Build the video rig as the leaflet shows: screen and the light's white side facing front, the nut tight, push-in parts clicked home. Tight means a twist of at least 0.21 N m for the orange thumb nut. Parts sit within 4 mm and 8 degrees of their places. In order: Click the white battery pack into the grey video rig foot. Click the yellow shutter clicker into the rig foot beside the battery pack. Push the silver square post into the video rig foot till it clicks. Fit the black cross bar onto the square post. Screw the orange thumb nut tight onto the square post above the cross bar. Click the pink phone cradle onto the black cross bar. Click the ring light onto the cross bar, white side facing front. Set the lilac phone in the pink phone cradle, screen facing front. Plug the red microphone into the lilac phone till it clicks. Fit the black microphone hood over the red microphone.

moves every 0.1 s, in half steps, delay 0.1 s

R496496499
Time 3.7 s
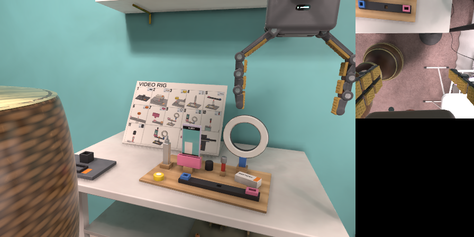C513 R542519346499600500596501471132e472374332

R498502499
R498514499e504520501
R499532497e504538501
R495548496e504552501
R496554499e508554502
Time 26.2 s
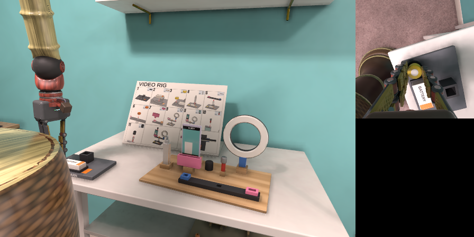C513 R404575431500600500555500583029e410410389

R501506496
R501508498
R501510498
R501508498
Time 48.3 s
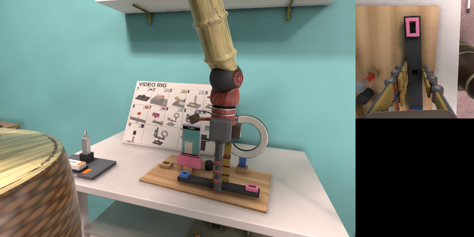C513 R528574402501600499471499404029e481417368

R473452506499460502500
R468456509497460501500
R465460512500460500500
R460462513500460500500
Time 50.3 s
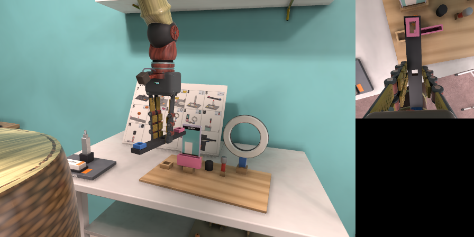C513 R487551417501600500588499452029e449397366

R450486518500462500500
R451486516500460500500
R451488516499460502500
R450488518499460502500
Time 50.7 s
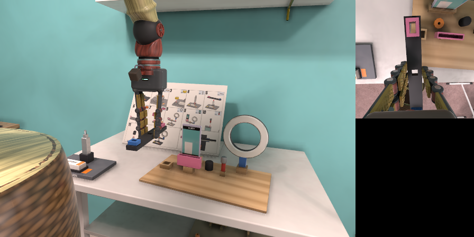C513 R476549421501600500598499481029e444395367

R452488519501460503500
R452488519502460501500
R451490516502460501500
R451490516500460500500
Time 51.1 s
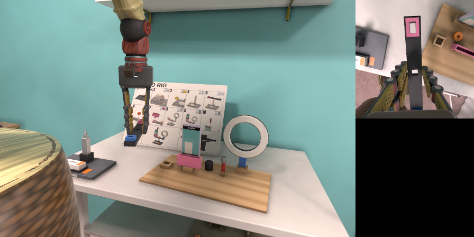C513 R467547425501600500600499506029e439394367

R451490516499462502500
R452490519499462502500
R452492519499460502500
R453492517500460500500
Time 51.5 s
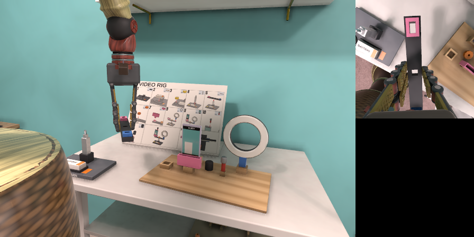C513 R457546428501600500595499533029e435394368

R451492516500460500500
R451492516502460501500
R451494516499460502500
R453496517499460502500
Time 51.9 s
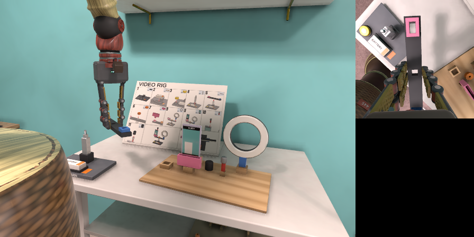C513 R446545432501600500579499561029e430393369

R453496517499460502500
R451498516502460501500
R451498516502462501500
R453500515500462500500
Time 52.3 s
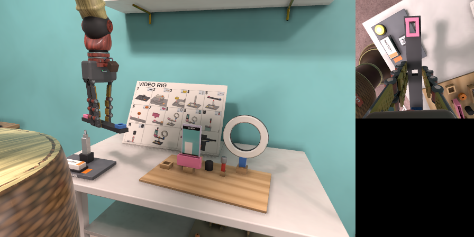C513 R436546436501600500560499580029e426394371

R453502517499460502500
R453506517499460502500
R458510514499468502500
R465512510500476500500
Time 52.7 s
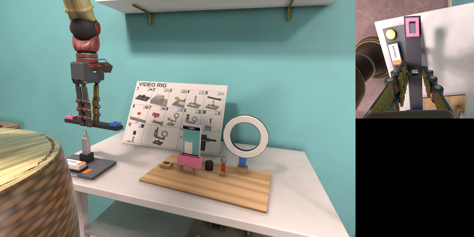C513 R427547440501600499537501593029e422396375

R479508506
R492504500502496501500
hold
hold
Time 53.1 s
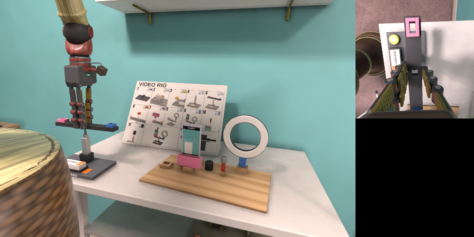C513 R424549441500600500532500595029e421397376

hold
hold
hold
R503498499
R503500499
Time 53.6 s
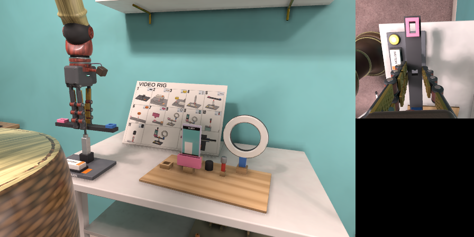C513 R424549441500600500532500595029e421397376

R503504499
R501506498
R501508498
R501508498
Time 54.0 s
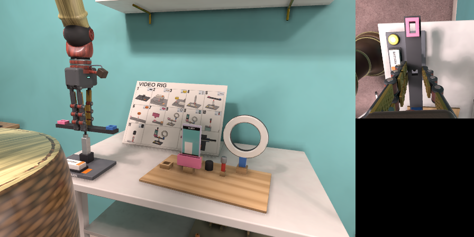C513 R424552441500600500532500595029e421398378

R501508496
R501506496
R501506496
R501506498
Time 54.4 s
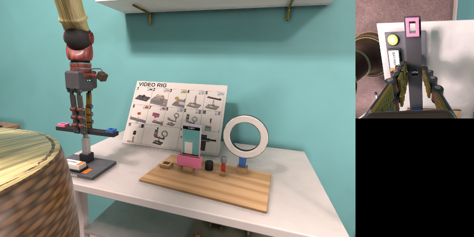C513 R424553441500600500532500595029e421399379

R501508498
R503508499
R503508497
R501508498
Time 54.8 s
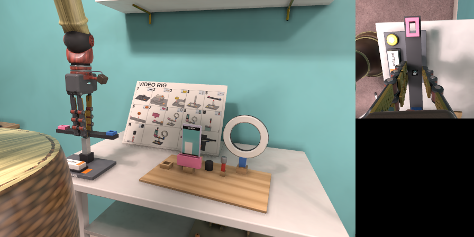C513 R424556441500600500532500595029e421400381

R501508498
R501506498
R501502498
hold
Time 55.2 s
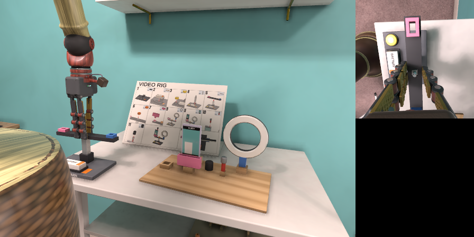C513 R424557441500600500532500595029e421401382

hold
R501496498
hold
hold
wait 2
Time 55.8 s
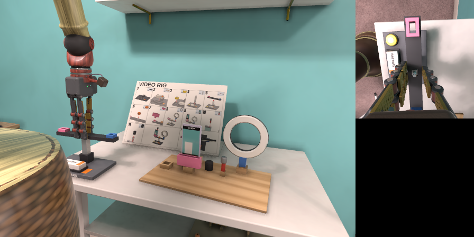C513 R424557441500600500532500595029e421401382

hold
hold
hold
R501496496500500500513
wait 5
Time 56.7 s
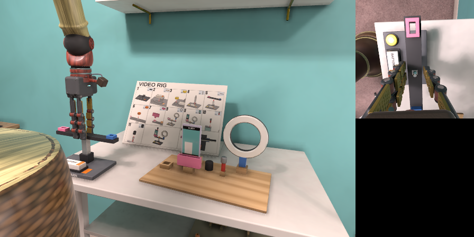C513 R424557441501600500532500595043e421401382

R503492499500500500497
R503468499500504500500
R506442500502510501500
R517428499502522501500
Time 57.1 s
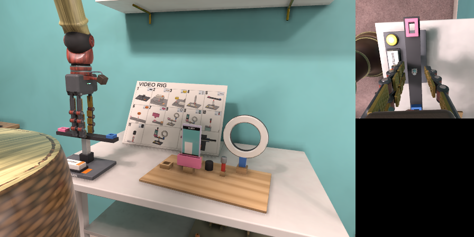C513 R424552441501600500535500594040e421398378

R534430500500534500500
R551442505497540501500
R562456509499540502500
R572472510500542500500
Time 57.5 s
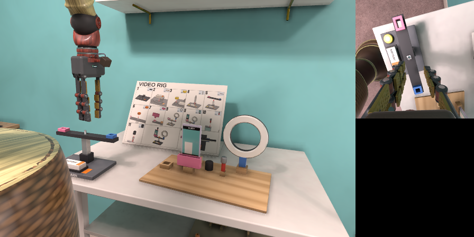C513 R434540443500600500560500580040e425393372

R574482510498542499500
R576492511498540499500
R576498511501540498500
R578506512501540498500
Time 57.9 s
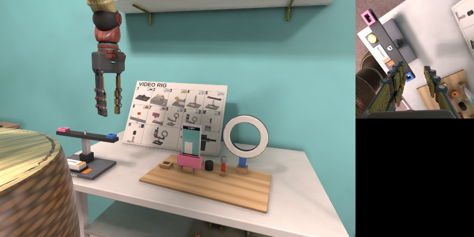C513 R448539445500600499578501563040e431394374

R576510511501540498500
R576516511500540500500
R574518506501542498500
R575522502501542498500
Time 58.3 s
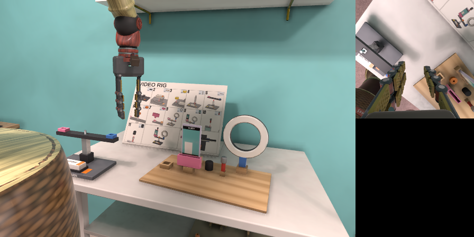C513 R464543448500600499594501535040e438398378

R572526497501540498500
R569532494501540498500
R568534492501540498500
R566536489501540498500
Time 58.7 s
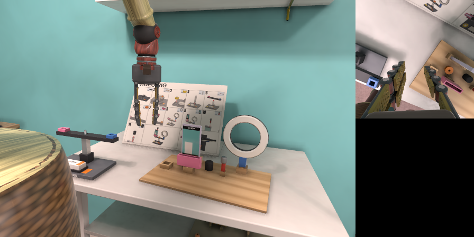C513 R477549448500600499599500511040e446404382

R565538487502540501500
R562542484502540501500
R560544481501540498500
R560542481501540498500
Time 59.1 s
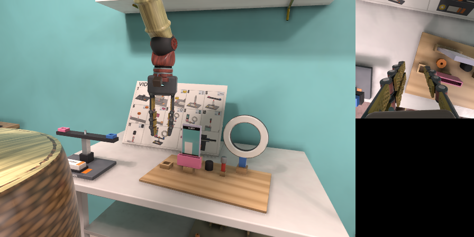C513 R491559445499600499598501479040e455410385

R558542480501540498500
R558544480501542498500
R557544480501540498500
R552542482501534498500
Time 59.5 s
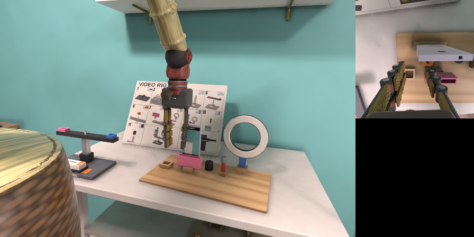C513 R502567442499600499590500456040e464417387

R540538485500526500500
R524524491
R508506496501504498500
hold
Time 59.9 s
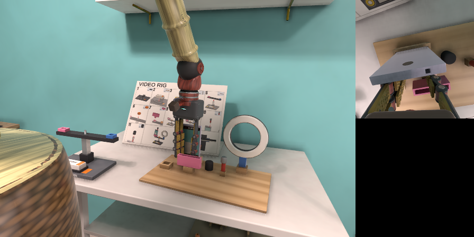C513 R508573440499600499584501445040e469421388

hold
hold
hold
R496514499500502500500
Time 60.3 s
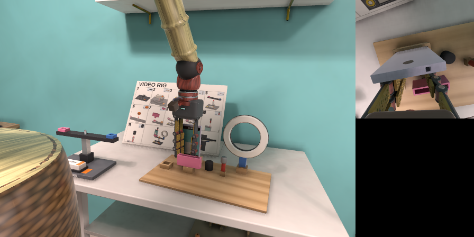C513 R508573441500600499584500445040e468421388

R495530496500506500500
R495536496
R499524497
R499512497
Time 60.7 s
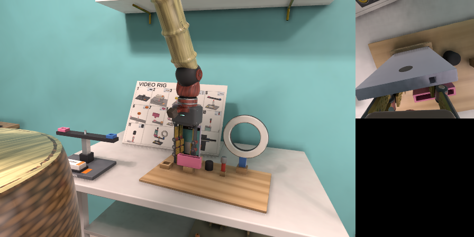C513 R507580440499600499582500443040e470425390

hold
hold
R498494499501500498478
hold
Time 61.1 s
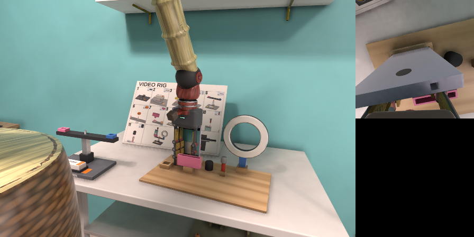C513 R507580440500600499582500443040e470426390

R498496499500500500500
hold
hold
hold
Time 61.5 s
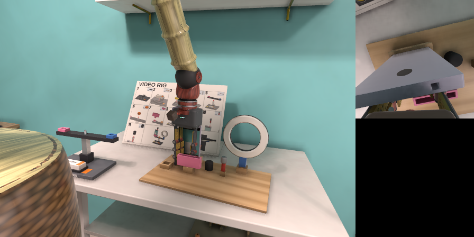C513 R507580440500600499582500443030e470426390

hold
hold
hold
hold
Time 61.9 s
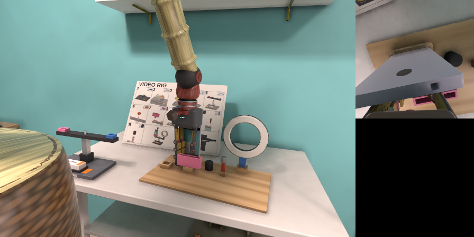C513 R507580440500600499582500443029e470426390

R496492499
R487476500500490500500
R479456502500480500500
R468440503500468500500
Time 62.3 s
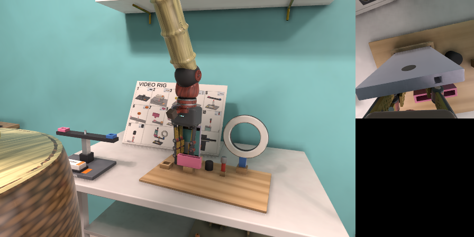C513 R505576440500600499586500449029e468423389

R461436505500462500500
R456438505500460500500
R455440505500460500500
R452442506500460500500
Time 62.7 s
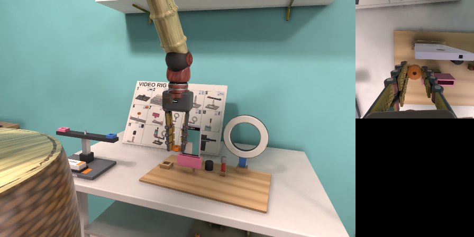C513 R496563442500600500597500477029e460413385

R448446505500458500500
R444450506499458502500
R442454505499460502500
R439458506499460502500
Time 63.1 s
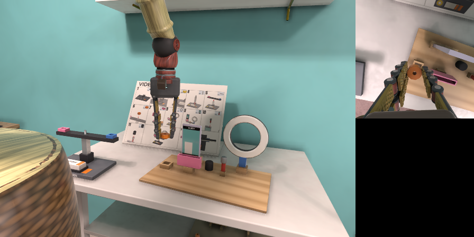C513 R487554443500600500600500502029e452406382

R437464508500460500500
R433468506500460500500
R431472506500460500500
R430476503499460502500
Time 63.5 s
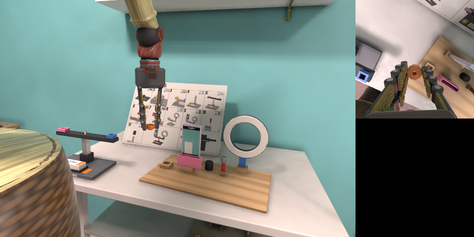C513 R472548444501600500594499533029e444401379

R429480501499460502500
R429484499499460502500
R428488496500458500500
R428492496499458502500
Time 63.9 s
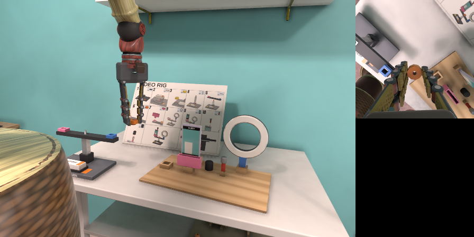C513 R459545444501600500583499555029e437398377

R428496495499460502500
R430498495499460502500
R430500491499460502500
R428502490501460503500
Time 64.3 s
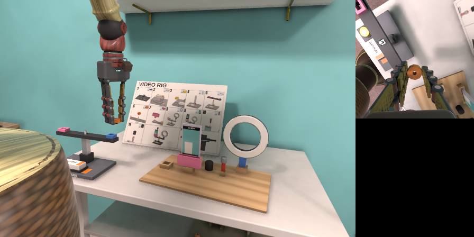C513 R445545443500600499564500577029e430397376

R430502491502460501500
R430504489500460500500
R432504489499460502500
R440506492499468502500
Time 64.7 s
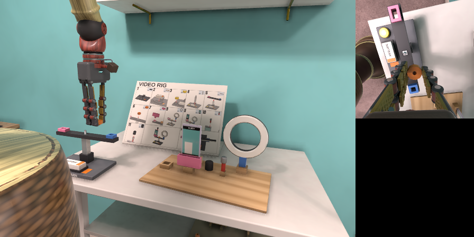C513 R430547441501600500541500591029e424396375

R452510493501480503500
R473508494501490503500
R491504495
hold
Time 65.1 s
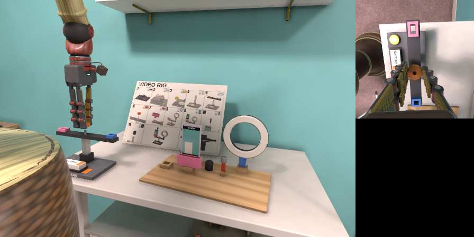C513 R424549441500600500531500595029e421396376

hold
hold
R501498498
hold
hold
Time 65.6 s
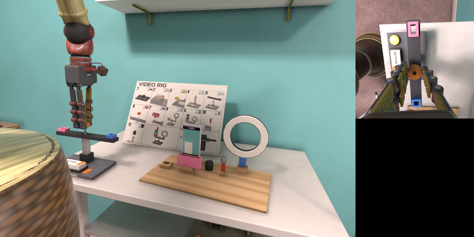C513 R424549441499600500531500595029e421397376

hold
R504496495
hold
R503496497
hold
